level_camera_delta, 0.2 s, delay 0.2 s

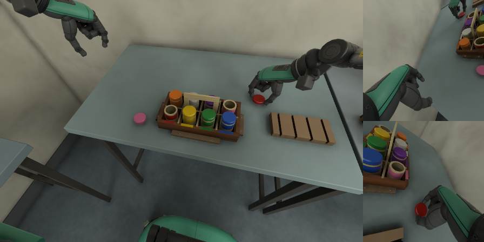R 244 410 381, -1 100 0, -71 0 70, 21, tips 15 22 125, 15 73 126, 6 43 74, -10 40 66, -21 39 60. L -261 241 438, -12 98 13, -76 -1 -65, 30, tips 15 -16 125, 15 -78 126, 7 -44 74, -10 -41 66, -21 -39 60. Base. Camera 429, -4 81 58, 100 5 0

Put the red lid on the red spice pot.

R499495499500500500484t501515497i502485497m500500495r500500495l501501496 L500500500500500500501t500501500i500500500m500500500r500500500l500500500 B500500500
